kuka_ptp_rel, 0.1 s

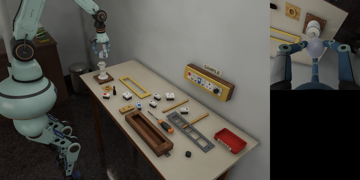R joints 2 15 113 1 44 -83, 424 -13 985, 0 1 -100, 17 98 1, 47, tips 0 -30 145, 28 16 146, -27 16 146. Torso joints 279. Base. Camera -70 -1150 1529, 45 69 -57, 83 -55 0

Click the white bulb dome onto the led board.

PTP_REL {A1 0.51, A2 -0.12, A3 1.31, A4 0.11, A5 -1.17, A6 -0.60}
GRIP(32.3)
